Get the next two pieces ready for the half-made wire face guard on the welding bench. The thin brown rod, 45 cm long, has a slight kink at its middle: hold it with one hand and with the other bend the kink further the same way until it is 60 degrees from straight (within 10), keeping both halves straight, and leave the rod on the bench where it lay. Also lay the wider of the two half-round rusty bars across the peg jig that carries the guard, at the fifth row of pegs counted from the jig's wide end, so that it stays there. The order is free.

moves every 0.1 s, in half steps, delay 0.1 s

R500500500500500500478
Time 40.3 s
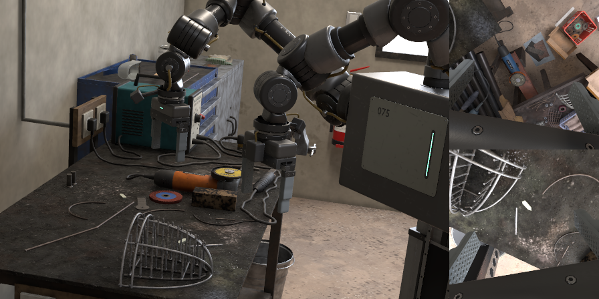C515 R474622669500600500444500583110e508528716 L529616580500600500556500417110e585515559

R497502503498500499500
R491506508498498496460
R482514516496498492460
R474522523492496488460
R464528532491492485500
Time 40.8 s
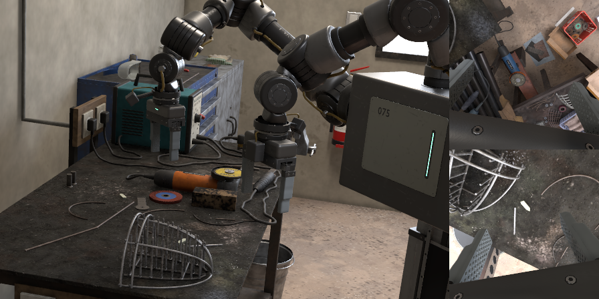C515 R472624671504600498443504582073e507530717 L529616580500600500556500417110e585515559

R451534542491488485476
R440538549493482489500
R435540555494474495487
R431540557497466503500
R428540560502460510497
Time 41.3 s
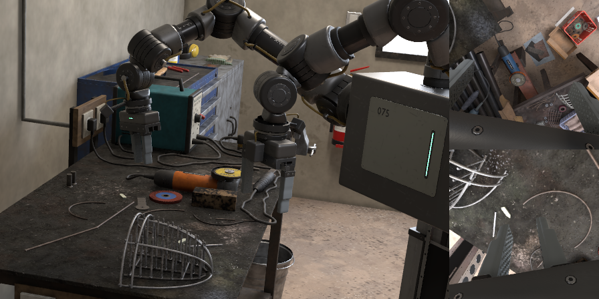C515 R457633684515599492431516570029e501538714 L529616580500600500556500417110e585515559

R430536559503458515500
R431532557503458518500
R440528549503462518500
R450524540503468515500
R462518528502476510500
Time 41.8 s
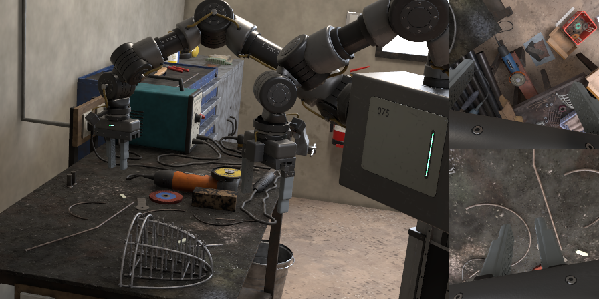C515 R439643698504600498409505541026e496544709 L529616580500600500556500417110e585515559

R474512520502484507500
R485506509501492506500
hold
R500498500
hold
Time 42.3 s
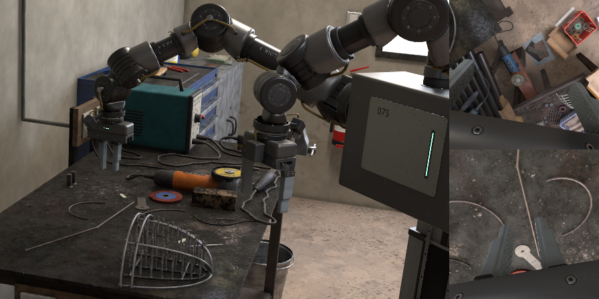C515 R434645702500600499405500532026e494547708 L529616580500600500556500417110e585515559

hold
R500506500 L500504500
R500518500e501516498 L500518500e500518500
R501534498e501532498 L501534498e500536500
R501546498e500544500 L501548498e498546499
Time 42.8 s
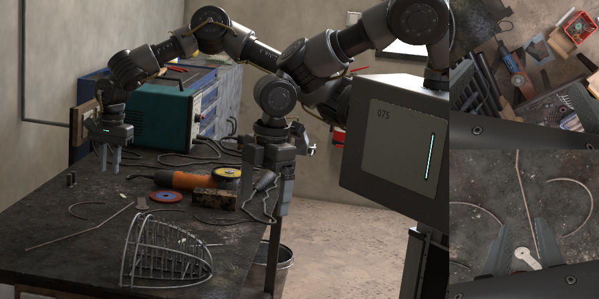C515 R434648702500600499405500532026e494549708 L529619580500600500556500417110e584516559

R500550500e499548502 L500550500e496546499
R500548500e499546502 L500548500e497544500
R500542500e500542500 L500542500e500542500
R500538500e500540500 L502540501e500542500
R500534500e502538501 L502534501e503538500
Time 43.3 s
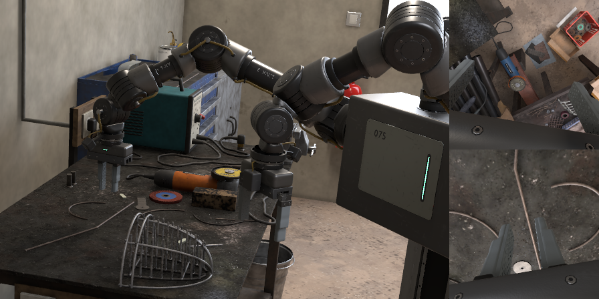C515 R434661702500600499405500532026e494561708 L529632580500600500556500417110e584528559

R500522500e503528500 L501522498e507528501
hold
R503498500
hold
hold
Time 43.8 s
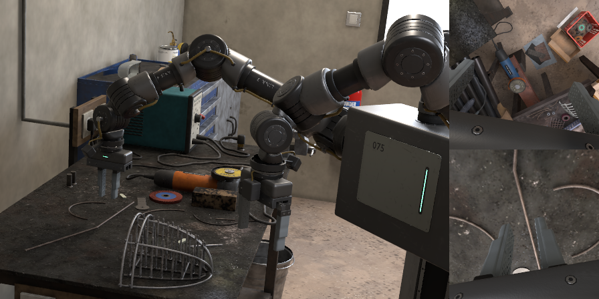C515 R434664702500600499405500532026e495566708 L529635580500600500556500417110e585534559

hold
R500516500500498500500
R500530500
R502548501
R500558500502500501500
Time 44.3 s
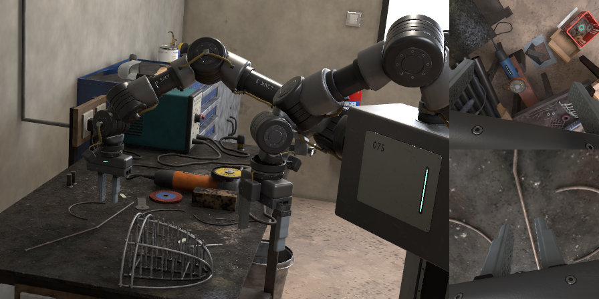C515 R434668702500600499405500531026e494568708 L529636580500600500556500417110e585534559

R502556501
R500544500
R501532498
R500522500
R500514500
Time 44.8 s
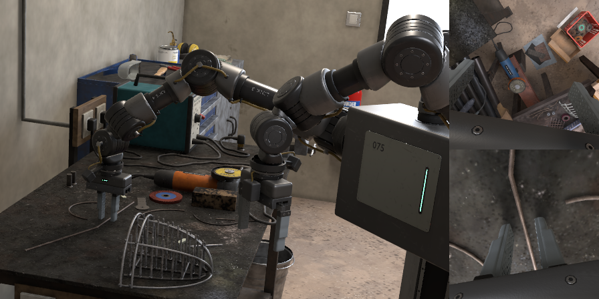C515 R435681702500600500405500531026e491576708 L529636580500600500556500417110e585534559

R500508500 L500500500
hold
hold
R500504500500500500490
R500502500500498500474
hold
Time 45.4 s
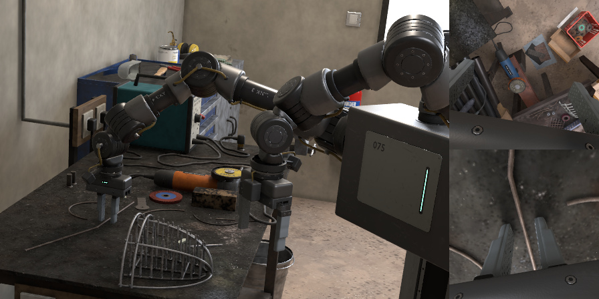C515 R435682702500600500405500531026e491577708 L529636580500600500556500417110e585534559

hold
hold
R497500500
R499492502
R500482500
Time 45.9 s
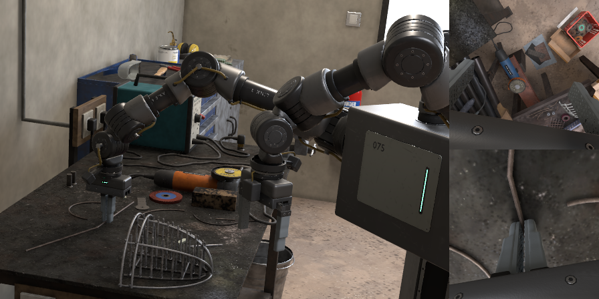C515 R434682702500600500405500530004e491577707 L529636580500600500556500417110e585534559

R501466498
R501456498
R501460498
R500472500
R500486500
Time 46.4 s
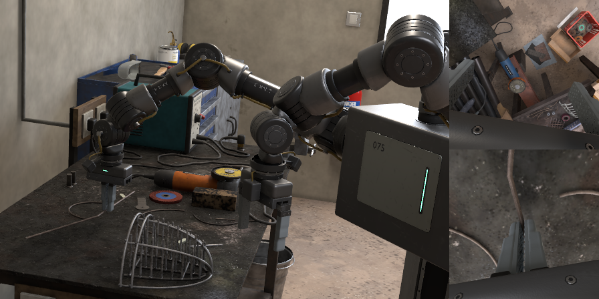C515 R434673702499600500405500530004e492572708 L529636580500600500556500417110e585534559

hold
hold
hold
R503494490496498505500 L499496507504498498488
R505488478491496508500 L496490515511496496476
R509480461483492512500 L494484526521492493500
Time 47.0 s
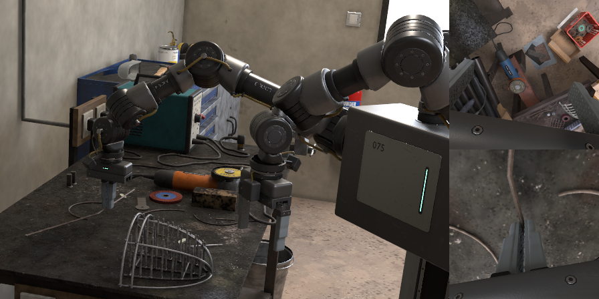C515 R435672701499600499404499530004e493570709 L529635581501600501556500417110e585534558

R511474445477488515500 L493478538528488491469
R515466424470482522500 L488468550537486486500
R519458413465480528500 L484460559544484484491
R522452402459478531500 L478450559549484483500
R524448396457476532500 L472442554552484480493
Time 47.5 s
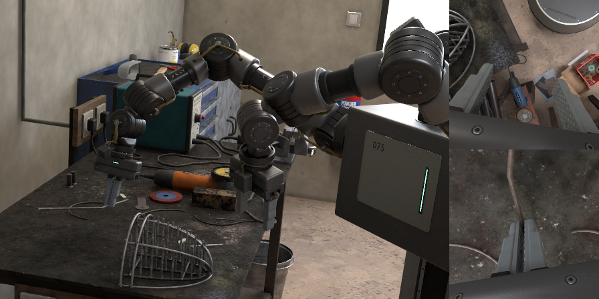C515 R438664685483595476403487519004e502567725 L526628592509595529566516427069e582541547

R524448396457476532500 L465434544555486480500
R526446398457476532500 L458426533556488481493
R532444400457476532500 L451418522558492482500
R538442408458476533500 L447412514557494484493
R549440416457474535500 L446406510558494485500
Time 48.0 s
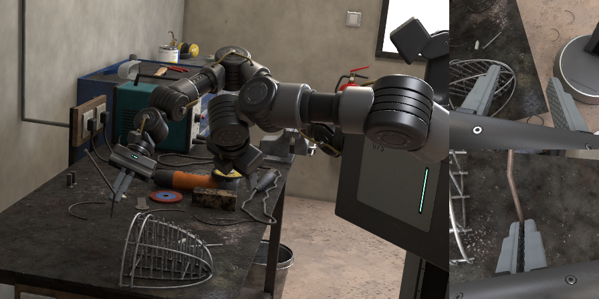C515 R445650658467570437407464507004e511579743 L516610603518567572578535448055e575559533

R557440425458474536500 L446406510558494485497
R564442433461476536500 L445408507557496484500
R566444443464476532500 L448412504554496484500
R561452456469478526500 L456426503546496488500
R552460467474482523500 L463440504536496490500
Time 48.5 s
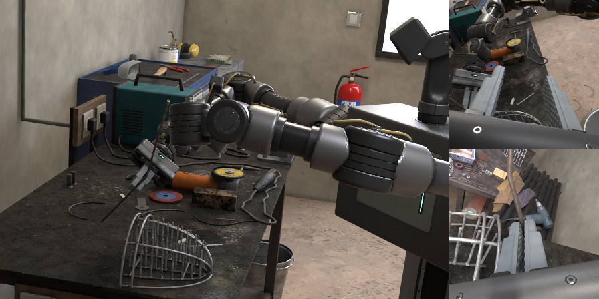C515 R460634638468532411422438506004e517596751 L501585604521521596586543472045e566579536

R537472476482488516500 L475456503526498493500
R525482484490492510500 L485472503519498495500
R513492493496496505500 L493486502
hold
hold
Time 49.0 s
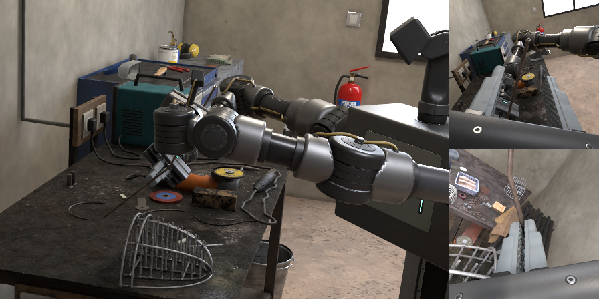C515 R469627633475515404430429507004e517598752 L495575605519499598589543484045e561585545

hold
L502500510500500500497
L505502519503500500490
L508502535
L511500544503498500490
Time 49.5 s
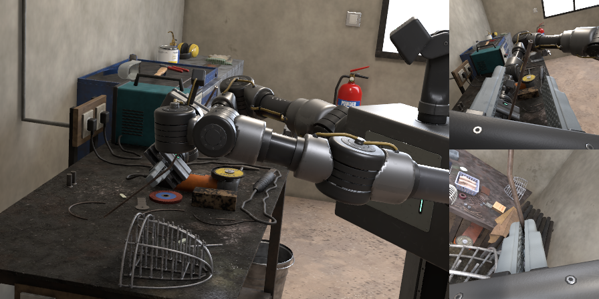C515 R469627633475515404430429507004e517598752 L496575607519498598589543484037e561586544

L511498550503498500500
L511500547503498500497
L509500543
L507498536
L506498528
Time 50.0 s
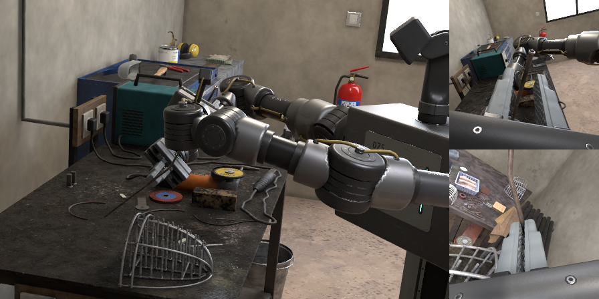C515 R469627633475515404430429507004e517598752 L498575619518496598589543486024e561588543

L505498517
L502500507
hold
hold
L500498500500500500476
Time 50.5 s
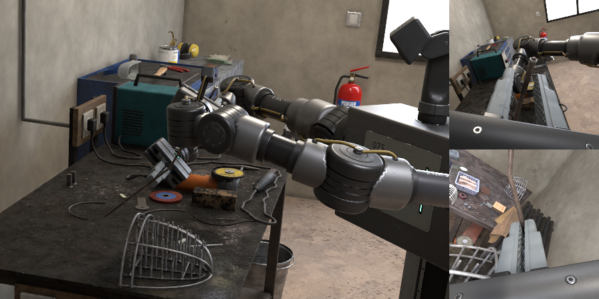C515 R469627633475515404430429507004e517598752 L499575623518496598589543486024e561589544

R500498500
hold
hold
hold
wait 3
R500500500500500500516
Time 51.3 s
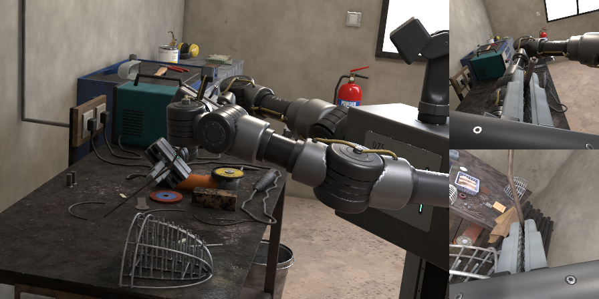C515 R469627633475515404430429507004e517598752 L499575624518496598589543486005e561589544

hold
hold
hold
R501500498500500503540
R501500498502500507540
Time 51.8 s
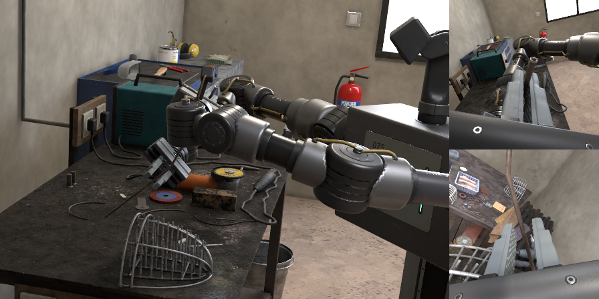C515 R469627633475514404430429507026e517598752 L499575623518496598589543486005e561589544

R500502497504498514540
R498502496505496522540
R498504496507494529540
R495506496509494533540 L501500498
R495504496509494533536
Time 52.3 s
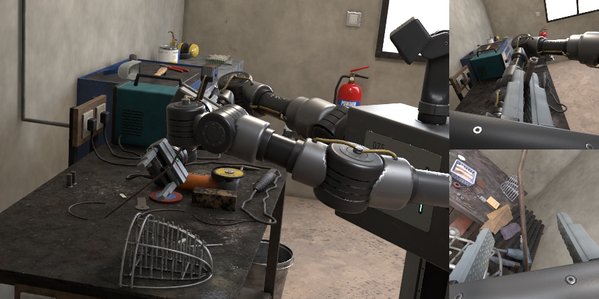C515 R468628632475515404445417502081e515596750 L499575623518496598589543486005e561589544

R495504496509494533500
R495504496508494535500
R497504495508494535500
R498504496509494533500
R497504497509496533500
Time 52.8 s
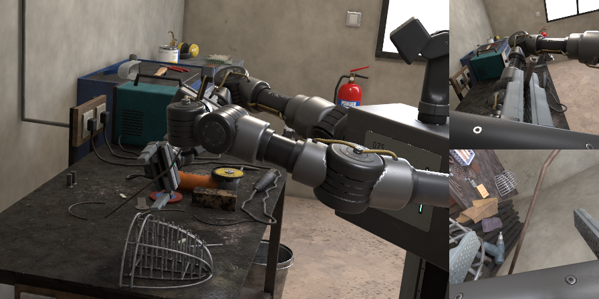C515 R467629631476515404474404492110e512592747 L499575623518496598589543486005e561589544

R495504496509496533500
R495504496509494533500
R495504496509494533500
R497504495509494533500
R497502495509494533500
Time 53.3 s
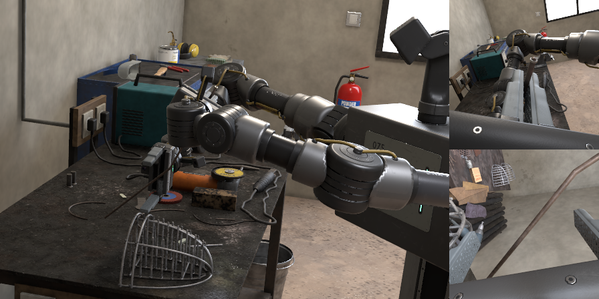C515 R466631630476516404505402483110e510589745 L499575623518496598589543486005e561589544

R497504497508494532500
R497504497507496526500
R498502499506498518500
R498500499502498510500
hold
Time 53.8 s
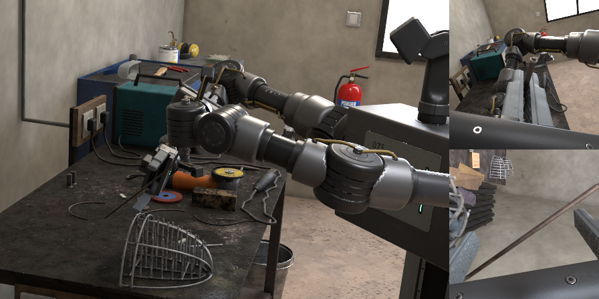C515 R465632629476517404528407477110e509587743 L499575623518496598589543486005e561589544

hold
hold
R503500500502500504500
R503500500504500508500
R502498501504498514500
R500498500507496521500
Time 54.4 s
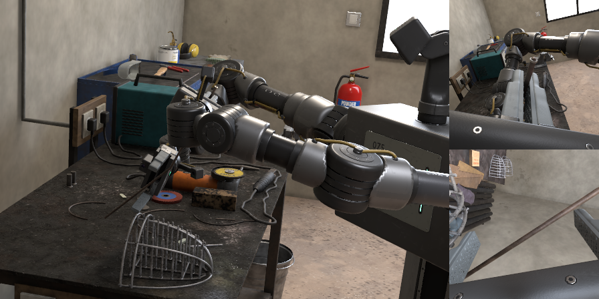C515 R465632629476517404532408476110e509587743 L499575623518496598589543486005e561589544

R499498502507496526500
R497496500508496532500
R496492502509494533500
R492488501509494533500
R494486498510492539500
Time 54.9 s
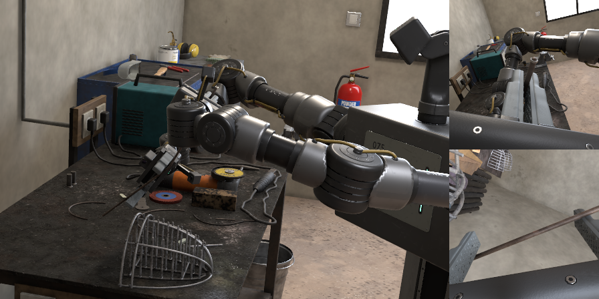C515 R464631630476517405552419472110e509586743 L499575623518496598589544486005e561589544

R497484495512490546500
R499482494515488555500
R503480493518486563500
R508478491520484568500
R508478491519484569500
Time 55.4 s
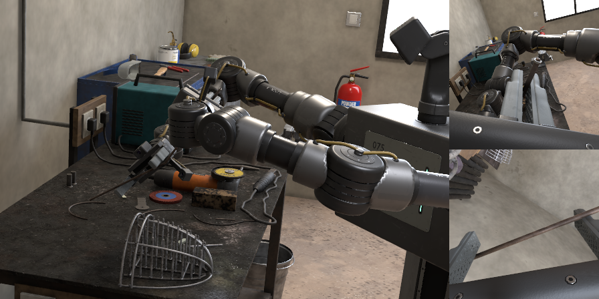C515 R460626630474516405566431470110e509584743 L500575623519496598588545485006e561589543

R509476489519484569500
R510476488519484569500
R513474487519484569500
R514474488519484569500
R516474487519484569500
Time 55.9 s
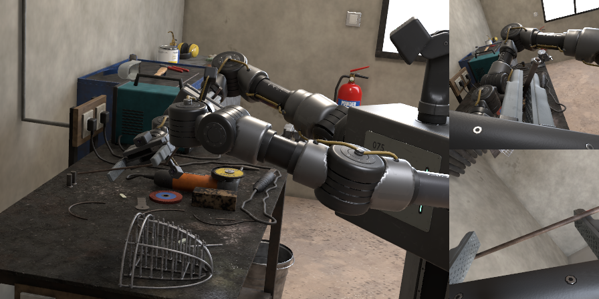C515 R458621630474517405585456469110e510581742 L500575623519496598588545485006e561589543

R517474485519484569500
R520476485517484565500
R520480488516484559500
R520484488516486554500
R519488489514486547500
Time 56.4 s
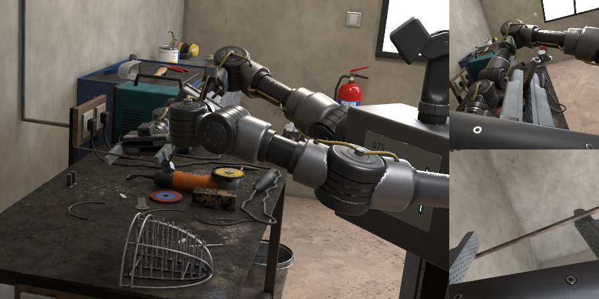C515 R457615629474517405594484471110e510577741 L500575623519495598588545485006e561589543

R519492489510488539500
R518496491507490529500
R518500491505492519500
R516502493503494512500
R514502496499496502500
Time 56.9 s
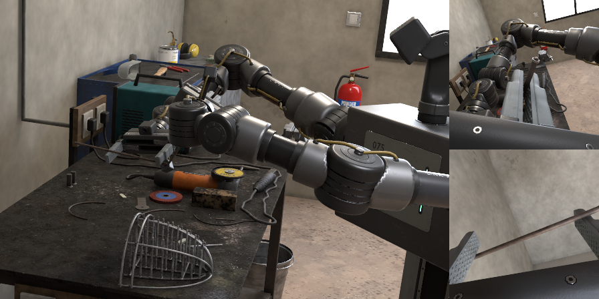C515 R458615629475518405595486472110e510576741 L500575623519495598588545485005e561589543

R511502496496498492500
R506506499495502483500
R502510501494504475500
R500512503493506471500
R500510500491506470500
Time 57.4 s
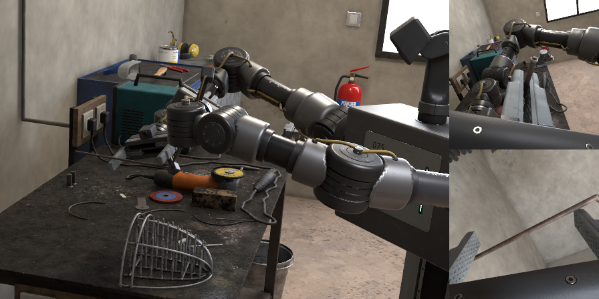C515 R460617628476517404591469472110e510578742 L499575623518496598589543486005e561589544

R500508500491504472500
R499508502493504477500
R502506501497504482500
R502504501499502489500
hold
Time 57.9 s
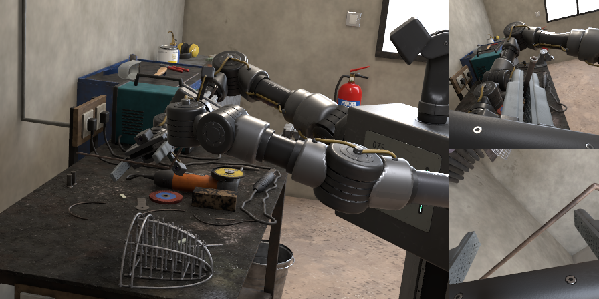C515 R459620629476517404579447470110e510581742 L499575623518496598589543486005e561589544

hold
R501498498500500500500
hold
R501500498500500500497
R503500500499500494500
R506498499496502489493
R510498500495504481500
